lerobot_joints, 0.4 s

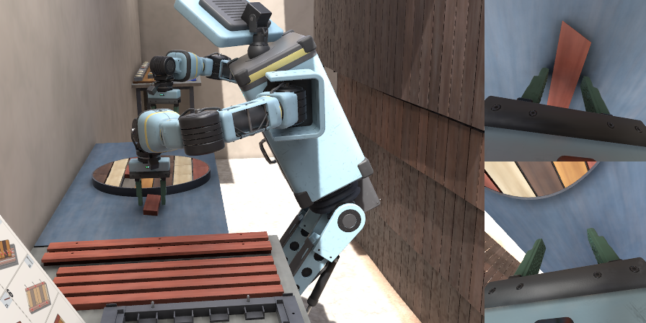R joints 121 69 -86 121 96 -96 -23, 420 -326 134, 0 0 -100, 97 -26 0, 70. L joints 113 49 -98 116 84 -82 -25, 446 215 21, 0 0 -100, 100 -3 0, 54. Torso joints 416. Base. Camera 323 1853 583, -8 -96 -27, -100 9 -2
{"right_j1.pos": 120.6, "right_j2.pos": 68.5, "right_j3.pos": -85.9, "right_j4.pos": 120.7, "right_j5.pos": 96.0, "right_j6.pos": -96.2, "right_j7.pos": -22.6, "right_grip.pos": 63, "left_j1.pos": 112.9, "left_j2.pos": 49.1, "left_j3.pos": -97.5, "left_j4.pos": 115.7, "left_j5.pos": 84.3, "left_j6.pos": -82.2, "left_j7.pos": -24.6, "left_grip.pos": 49, "t1.pos": 416.4, "forward.pos": 0.0, "left.pos": 0.0, "turn_left.pos": 0.0}

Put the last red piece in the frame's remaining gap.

{"right_j1.pos": 120.6, "right_j2.pos": 68.5, "right_j3.pos": -85.9, "right_j4.pos": 120.7, "right_j5.pos": 96.0, "right_j6.pos": -96.2, "right_j7.pos": -22.5, "right_grip.pos": 63, "left_j1.pos": 112.9, "left_j2.pos": 49.1, "left_j3.pos": -97.5, "left_j4.pos": 115.8, "left_j5.pos": 84.2, "left_j6.pos": -82.2, "left_j7.pos": -24.6, "left_grip.pos": 29, "t1.pos": 416.4, "forward.pos": -0.2, "left.pos": 0.0, "turn_left.pos": 0.0}
